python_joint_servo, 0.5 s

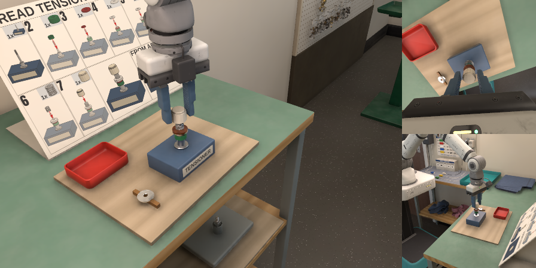R joints 0 45 78 0 57 7, 701 0 119, 0 0 -100, -12 -99 0, 35. Torso joints 490. Camera 235 309 457, 65 -50 -57, -63 -78 -4
arm.servo_j([0.000, 0.792, 1.359, 0.002, 0.994, 0.118])
arm.gripper.move(0.035)
torso.move(0.490)

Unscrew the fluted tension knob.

arm.servo_j([-0.001, 0.796, 1.353, -0.002, 1.000, 1.239])
